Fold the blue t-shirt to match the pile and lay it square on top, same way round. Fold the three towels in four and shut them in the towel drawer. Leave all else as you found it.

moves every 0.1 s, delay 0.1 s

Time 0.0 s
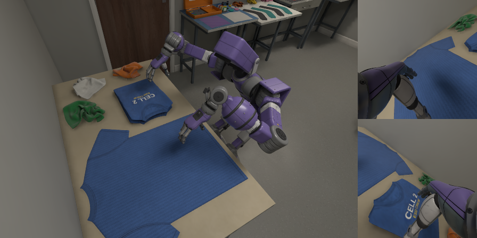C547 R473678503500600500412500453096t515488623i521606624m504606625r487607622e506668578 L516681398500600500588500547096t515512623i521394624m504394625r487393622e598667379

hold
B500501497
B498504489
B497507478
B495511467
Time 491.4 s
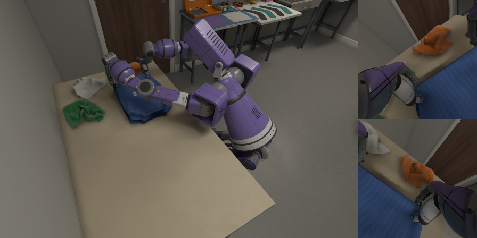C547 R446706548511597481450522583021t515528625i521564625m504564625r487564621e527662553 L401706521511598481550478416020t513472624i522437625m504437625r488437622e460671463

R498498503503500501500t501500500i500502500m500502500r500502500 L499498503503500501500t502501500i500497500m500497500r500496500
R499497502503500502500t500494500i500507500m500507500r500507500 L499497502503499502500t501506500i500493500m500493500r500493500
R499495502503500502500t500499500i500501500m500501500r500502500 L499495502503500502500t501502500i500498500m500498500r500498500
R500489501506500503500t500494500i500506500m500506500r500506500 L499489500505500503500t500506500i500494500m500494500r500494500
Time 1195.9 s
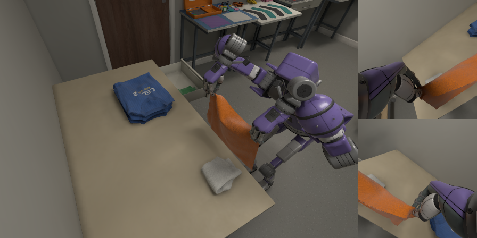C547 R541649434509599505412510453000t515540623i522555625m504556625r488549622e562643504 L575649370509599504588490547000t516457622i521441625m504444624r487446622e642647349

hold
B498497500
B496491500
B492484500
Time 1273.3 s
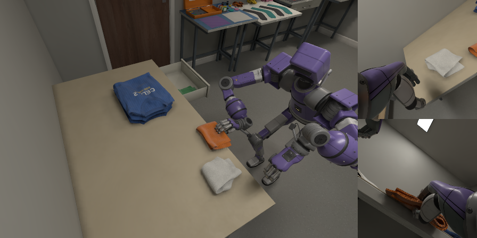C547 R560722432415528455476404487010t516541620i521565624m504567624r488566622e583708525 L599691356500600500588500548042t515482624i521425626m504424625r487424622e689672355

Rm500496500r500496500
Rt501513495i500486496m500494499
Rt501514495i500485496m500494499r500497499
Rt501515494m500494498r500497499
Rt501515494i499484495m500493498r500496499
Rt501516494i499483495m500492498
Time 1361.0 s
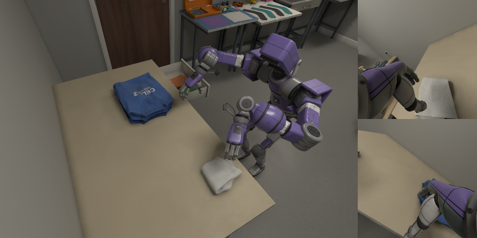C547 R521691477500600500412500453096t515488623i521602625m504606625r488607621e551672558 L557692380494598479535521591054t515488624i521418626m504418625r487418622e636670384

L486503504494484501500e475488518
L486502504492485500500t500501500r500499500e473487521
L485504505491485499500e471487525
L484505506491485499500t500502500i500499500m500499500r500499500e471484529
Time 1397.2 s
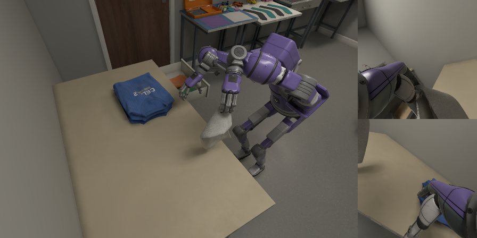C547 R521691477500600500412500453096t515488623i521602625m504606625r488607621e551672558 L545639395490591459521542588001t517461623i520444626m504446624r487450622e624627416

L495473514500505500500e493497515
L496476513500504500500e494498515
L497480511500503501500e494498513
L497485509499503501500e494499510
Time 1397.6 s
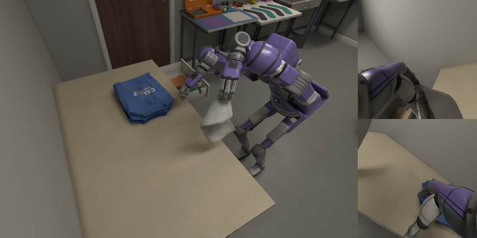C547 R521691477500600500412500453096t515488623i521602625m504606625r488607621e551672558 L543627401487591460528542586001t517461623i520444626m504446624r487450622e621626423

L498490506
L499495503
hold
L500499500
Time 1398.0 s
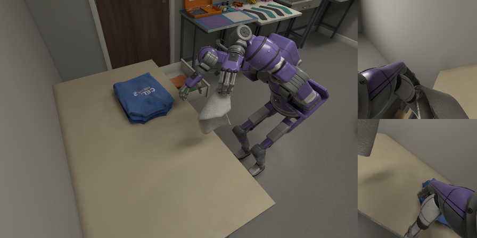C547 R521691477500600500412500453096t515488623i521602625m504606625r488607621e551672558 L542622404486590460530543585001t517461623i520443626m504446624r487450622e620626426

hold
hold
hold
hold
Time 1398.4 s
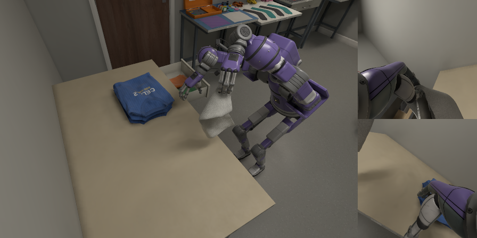C547 R521691477500600500412500453096t515488623i521602625m504606625r488607621e551672558 L542622404485590460530543585001t517461623i520443626m504446624r487450622e620626426

hold
hold
hold
hold
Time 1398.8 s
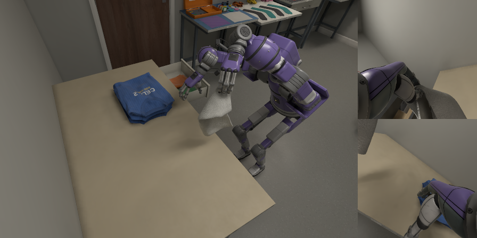C547 R521691477500600500412500453096t515488623i521602625m504606625r488607621e551672558 L542622404485590460530543585001t517461623i520443626m504446624r487450622e620626426

hold
hold
hold
hold
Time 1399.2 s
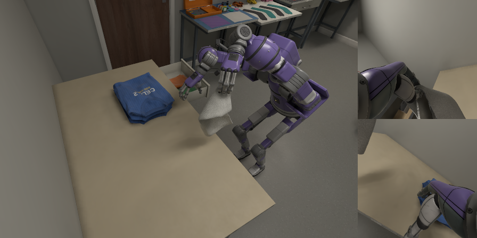C547 R521691477500600500412500453096t515488623i521602625m504606625r488607621e551672558 L542622404485590460530543585001t517461623i520443626m504446624r487450622e620626426

hold
hold
hold
hold
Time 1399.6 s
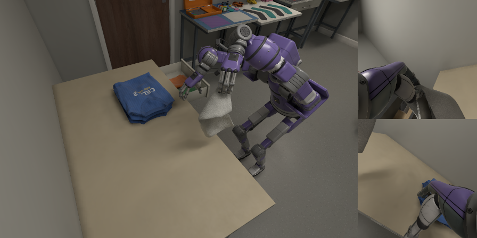C547 R521691477500600500412500453096t515488623i521602625m504606625r488607621e551672558 L542622404485590460530543585001t517461623i520443626m504446624r487450622e620626426

hold
hold
hold
hold
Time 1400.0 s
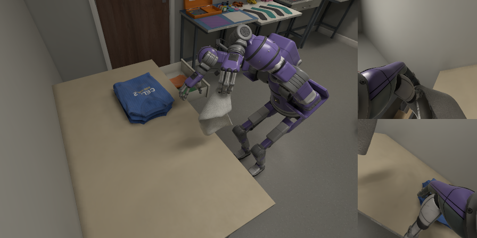C547 R521691477500600500412500453096t515488623i521602625m504606625r488607621e551672558 L542622404485590460530543585001t517461623i520443626m504446624r487450622e620626426

hold
hold
hold
hold
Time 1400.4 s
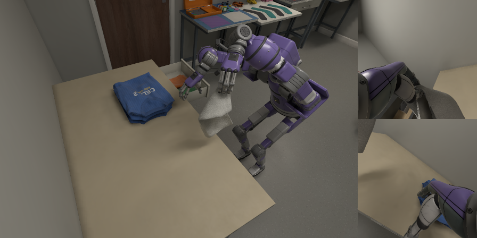C547 R521691477500600500412500453096t515488623i521602625m504606625r488607621e551672558 L542622404485590460530543585001t517461623i520443626m504446624r487450622e620626426

hold
hold
hold
hold
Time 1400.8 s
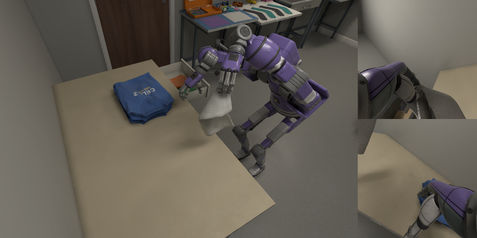C547 R521691477500600500412500453096t515488623i521602625m504606625r488607621e551672558 L542622404485590460530543585001t517461623i520443626m504446624r487450622e620626426

hold
hold
hold
hold
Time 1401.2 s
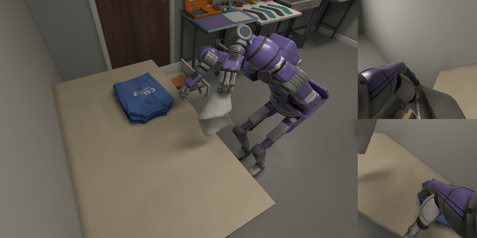C547 R521691477500600500412500453096t515488623i521602625m504606625r488607621e551672558 L542622404485590460530543585001t517461623i520443626m504446624r487450622e620626426

hold
hold
hold
hold
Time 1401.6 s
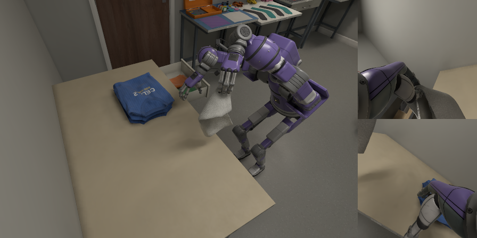C547 R521691477500600500412500453096t515488623i521602625m504606625r488607621e551672558 L542622404485590460530543585001t517461623i520443626m504446624r487450622e620626426

hold
hold
hold
hold
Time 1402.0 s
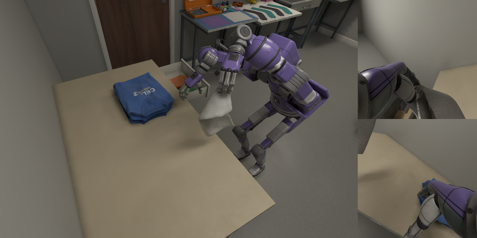C547 R521691477500600500412500453096t515488623i521602625m504606625r488607621e551672558 L542622404485590460530543585001t517461623i520443626m504446624r487450622e620626426

hold
hold
hold
hold
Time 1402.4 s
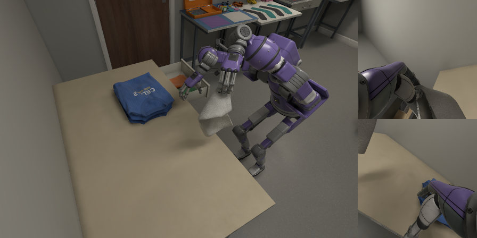C547 R521691477500600500412500453096t515488623i521602625m504606625r488607621e551672558 L542622404485590460530543585001t517461623i520443626m504446624r487450622e620626426

hold
hold
hold
hold
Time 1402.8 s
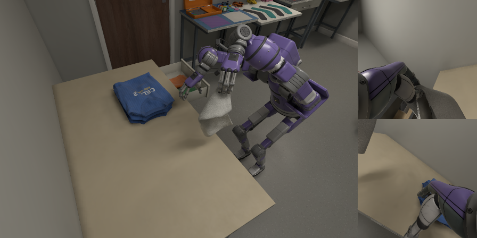C547 R521691477500600500412500453096t515488623i521602625m504606625r488607621e551672558 L542622404485590460530543585001t517461623i520443626m504446624r487450622e620626426

hold
hold
hold
hold
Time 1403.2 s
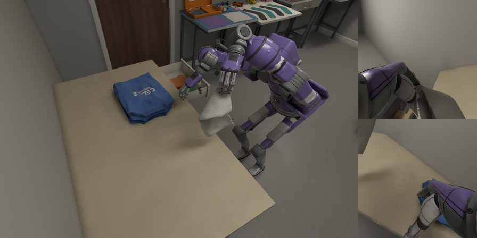C547 R521691477500600500412500453096t515488623i521602625m504606625r488607621e551672558 L542622404485590460530543585001t517461623i520443626m504446624r487450622e620626426

hold
hold
hold
hold
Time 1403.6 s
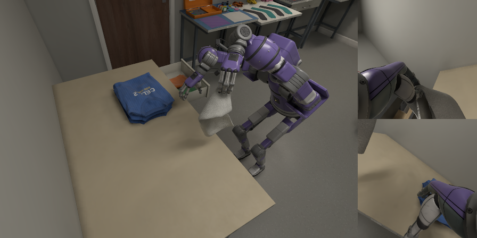C547 R521691477500600500412500453096t515488623i521602625m504606625r488607621e551672558 L542622404485590460530543585001t517461623i520443626m504446624r487450622e620626426

hold
hold
hold
hold
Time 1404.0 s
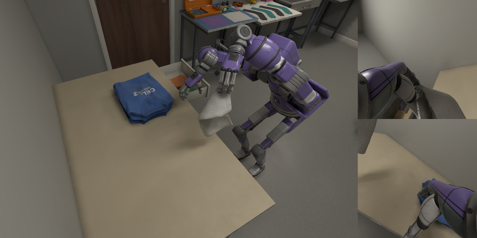C547 R521691477500600500412500453096t515488623i521602625m504606625r488607621e551672558 L542622404485590460530543585001t517461623i520443626m504446624r487450622e620626426

hold
hold
hold
hold
hold
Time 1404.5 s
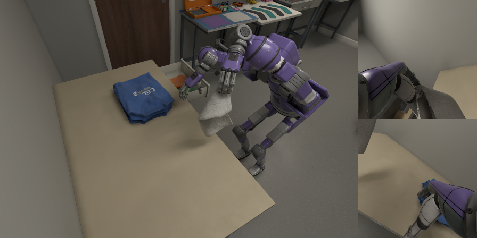C547 R521691477500600500412500453096t515488623i521602625m504606625r488607621e551672558 L542622404485590460530543585001t517461623i520443626m504446624r487450622e620626426

hold
hold
hold
hold
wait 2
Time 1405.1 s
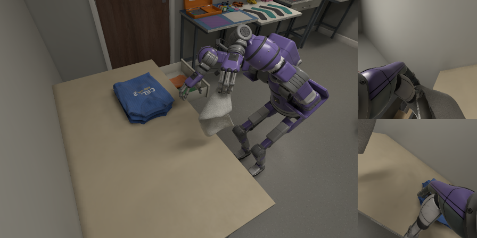C547 R521691477500600500412500453096t515488623i521602625m504606625r488607621e551672558 L542622404485590460530543585001t517461623i520443626m504446624r487450622e620626426

hold
hold
hold
hold
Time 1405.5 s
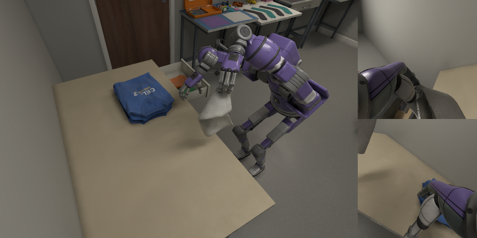C547 R521691477500600500412500453096t515488623i521602625m504606625r488607621e551672558 L542622404485590460530543585001t517461623i520443626m504446624r487450622e620626426

hold
hold
hold
hold
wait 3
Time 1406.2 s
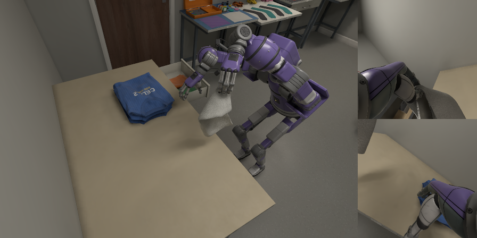C547 R521691477500600500412500453096t515488623i521602625m504606625r488607621e551672558 L542622404485590460530543585001t517461623i520443626m504446624r487450622e620626426

hold
hold
hold
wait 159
R502500499498501500500i500503499m500499500 L500501500
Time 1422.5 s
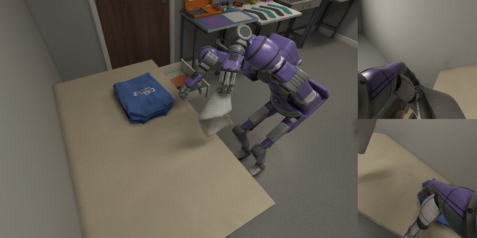C547 R521691477500600500412500453096t515488623i521602625m504606625r488607621e551672558 L542622404485590460530543585001t517461623i520443626m504446624r487450622e620626426

R503500497496503501500t500501500i500502499m500498500r500498500 L499501500
R505501495494504501500 L499502500500499500500
R507501493492505501500t500503501i500501500m500497500r500497500 L499502500499498500500
R510502491489507501500 L498504500498497500500
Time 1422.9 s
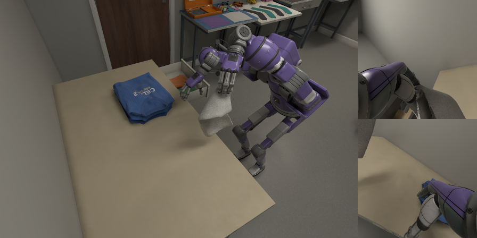C547 R522691476499600495410497456096t515489623i521600626m504605625r488605622e551673559 L541622404486590460529543585001t517461623i520443626m504446624r487450622e619626427

R511502490487509502500t500503501i500501499m500497500r500497500 L498504499498496500500
R511502489486509502500t500506501m500499500 L498504499499496500500
R511502489486509502500t500511502i500497501m500498501r500497500 L498504499499497500500
R512502489486509502500t500502500i500498500m500499500 L498504500498497500500
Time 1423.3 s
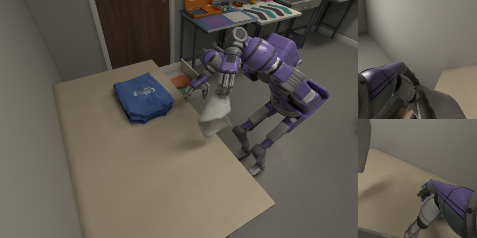C547 R527691470494597476406487469092t515495625i521601625m504602625r488601622e552676560 L541624404488590457525545586001t517461623i520443626m504446624r487450622e618627428

R512502488487509502500t500505501i500494501m500496500r500497500 L498504500498497500500
R512502488487509502500t500498499i500500499m500499500 L498504500498496500500
R512503488486509502500t500500499i500501500r500497500 L498505499499496500500
R512503489486509502500t500506500i500497500m500498500 L498505499499496500500
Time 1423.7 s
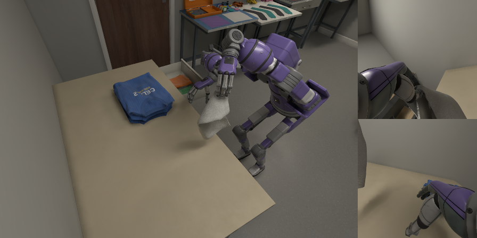C547 R531692465487590459403479485085t515499625i521598626m504599625r488598621e551680559 L540626403490588454521547586001t517461623i520444626m504446624r487450622e616628430

R512503488487509502500t500502500m500495500r500497500e498508491 L498504500498497500500
R512503488487509502500e498508487 L498504500498497500500
R512503488487509502500t500501500i500501500m500499500r500496500e497510487 L498504499499497501500
R512504488486509502500t500510500i500497500m500499500 L498505499499496500500
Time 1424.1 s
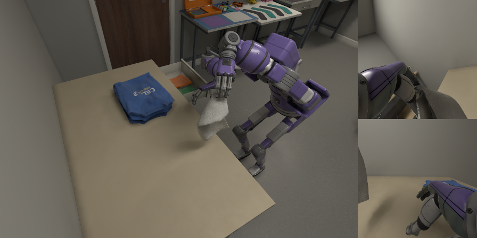C547 R536693459478580445403475502079t515501625i521594626m504595625r488595621e551683555 L539628403492587452516549586001t517460623i520444626m504446624r487450622e614629432

R512503488486509502500t500502500i500497500m500495500r500496500 L498504500498496500500
R512503488487509502500r500498500 L498504500498497500500
R513503487487509502500t500498500i500498500m500495500r500497500 L498504500498497501500
R513503487486509502500i500498500 L498505499499497500500
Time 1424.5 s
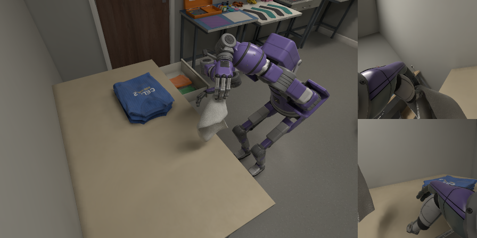C547 R541693454468568434405474519072t515504625i521591626m504591625r488591621e550689548 L538629403494586450512550585001t516460623i520444626m504445624r487450622e612631434

R512503488486509502500t500502500i500498500m500496500r500497500 L498505499499496500500
R512504488487509502500i500498500e502513473 L498504499498496500500
R512504487487509502500i500498500m500497500r500497500e503511472 L498504500498497500500
R512503487487508502500t500502500i501498500m500498500e506514472 L498504500498497500500
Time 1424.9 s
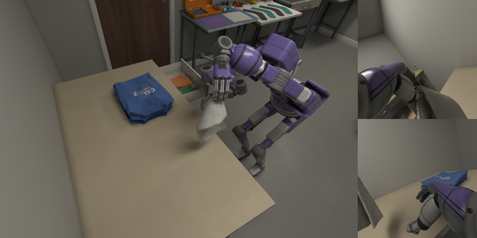C547 R545694449458553427409477536067t515506625i520589626m504587625r488588621e550695537 L538631403497585448507552585001t516460623i520444626m504445624r487450622e610633437

R512502486488507502500i501498500m500498500r500497500e518545470 L498504499499497500500
R511503487488507502500i500498500m500497500r500497500e535573467 L498504500499497500500
R510505489488509502500t500502500i500497500e541568469 L498504499499497501500
R510505489487510502500m500497500r500497500e534543473 L498503500498497501500
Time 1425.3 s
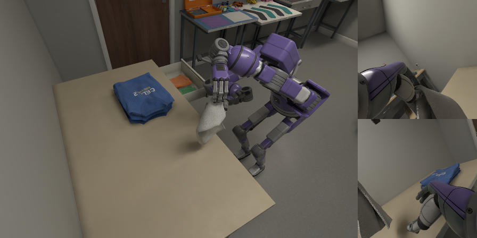C547 R550695443449539423414483548063t515507625i521586626m504584626r488584621e558712524 L537633402499584446504554584001t516460623i520444626m504445624r487450622e608635440

R512504488486510503500t500502500i500497500e528527474 L498504500498496500500
R512504487486510502500t500502500i500497500m500497500r500497500e526521475 L497505499498496500500
R512503486486509502500t500502500i500496500m500497500r500497500e525516476 L497504499498497500500
R512503487487508502500t500502500i500496500m500497500e525515479 L498503499498497500500
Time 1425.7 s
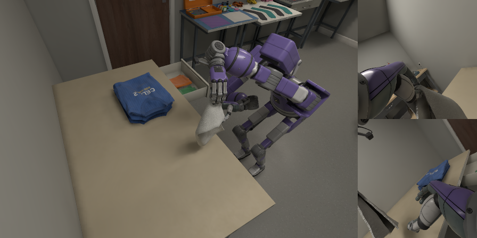C547 R553695439438525425422490561058t515509625i521583626m504581626r488582621e570726513 L536635402501583445500555583001t516460623i520444626m504445624r487450622e605638445

R511503489489507502500t500503500i500496500r500498500e525515482 L499504500499497500500e491515528
R507502492491506502500e523513486 L500503501499498500500e495510517
R505501493494504502500t500504500e518510490 L501502500499498500500e500501499
R503501495496502501500e511506494 Le501499493
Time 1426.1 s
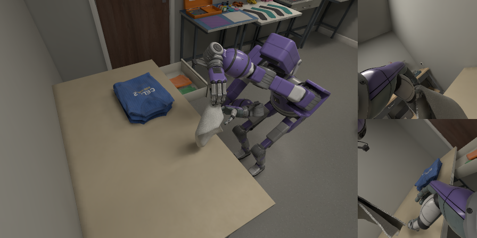C547 R557696434430510430429499570051t515512625i521578626m504578626r488579621e580731506 L536636402503582443497557582001t516460623i520444626m504445625r487450622e602643453

R502500499498501500500t500505499i500496499m500498499 L500500500
Rt500502500i500500499m500499500
R500500500i500501500
Rt500499500
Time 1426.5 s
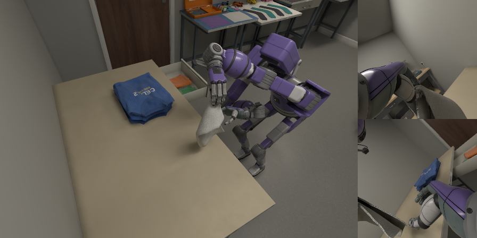C547 R558696434429509430430500571045t515517625i521577625m504577625r488579621e583733504 L536636402504582443496557582001t516460623i520444626m504445625r487450622e602643452

hold
hold
hold
hold
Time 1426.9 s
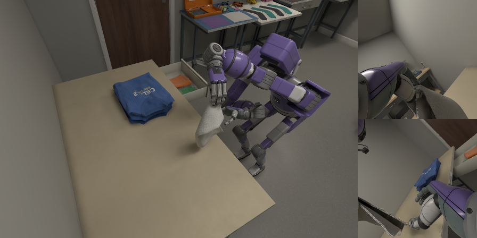C547 R558696434429509430430500571047t515516625i521578626m504577626r488579621e583733504 L536636402504582443496557582001t516460623i520444626m504445625r487450622e602643452

hold
hold
hold
hold
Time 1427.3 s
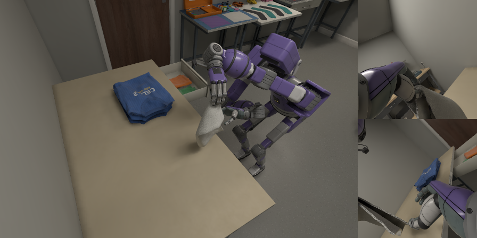C547 R558696434429509430430500571047t515516624i521578626m504577626r488579621e583733504 L536636402504582443496557582001t516460623i520444626m504445625r487450622e602643452

hold
hold
hold
hold
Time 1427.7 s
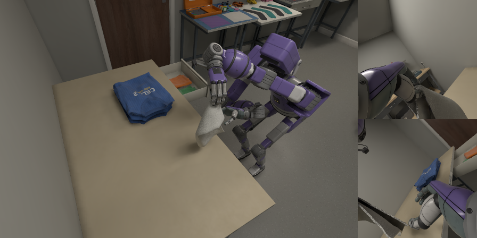C547 R558696434429509430430500571047t515516624i521578626m504577626r488579621e583733504 L536636402504582443496557582001t516460623i520444626m504445625r487450622e602643452

hold
hold
hold
hold
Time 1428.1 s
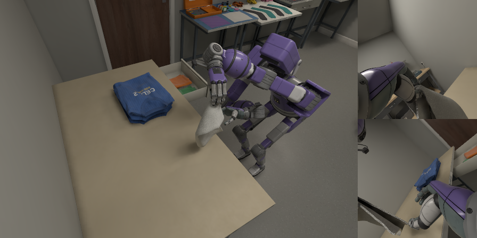C547 R558696434429509430430500571047t515516624i521578626m504577626r488579621e583733504 L536636402504582443496557582001t516460623i520444626m504445625r487450622e602643452

hold
hold
hold
hold
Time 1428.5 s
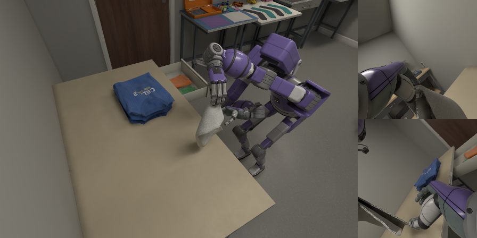C547 R558696434429509430430500571047t515516624i521578626m504577626r488579621e583733504 L536636402504582443496557582001t516460623i520444626m504445625r487450622e602643452

hold
hold
hold
hold
